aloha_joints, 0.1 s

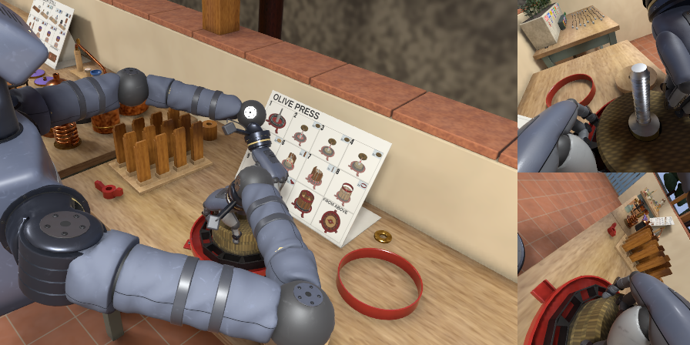R joints 77 47 -84 117 94 -54 -43, 435 -58 134, 22 6 -97, -25 97 0, 43, tips 21 9 125, 18 88 125, 7 45 63, -10 43 56, -22 42 51. L joints 86 18 -95 66 125 -60 -33, 558 -26 136, -32 -8 -94, -25 97 0, 44, tips 9 -9 124, 12 -90 125, 6 -45 62, -11 -42 56, -22 -42 51. Torso joints 621. Base. Camera 5 -737 833, 50 66 -56, 81 -58 4
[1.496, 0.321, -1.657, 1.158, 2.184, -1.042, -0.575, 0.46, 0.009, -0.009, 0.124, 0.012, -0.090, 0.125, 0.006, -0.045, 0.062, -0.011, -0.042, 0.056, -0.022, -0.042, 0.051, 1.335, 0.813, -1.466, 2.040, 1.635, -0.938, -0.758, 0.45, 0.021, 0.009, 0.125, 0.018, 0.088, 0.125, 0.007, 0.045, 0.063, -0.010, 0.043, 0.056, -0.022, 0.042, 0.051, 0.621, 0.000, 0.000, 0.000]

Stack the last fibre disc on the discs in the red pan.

[1.486, 0.295, -1.640, 1.092, 2.196, -1.083, -0.614, 0.33, 0.015, -0.014, 0.125, 0.015, -0.081, 0.126, 0.006, -0.044, 0.065, -0.010, -0.042, 0.058, -0.022, -0.041, 0.052, 1.332, 0.837, -1.465, 2.080, 1.611, -0.929, -0.734, 0.33, 0.016, 0.014, 0.125, 0.016, 0.080, 0.125, 0.007, 0.045, 0.065, -0.010, 0.042, 0.058, -0.022, 0.041, 0.052, 0.621, 0.000, 0.000, 0.000]
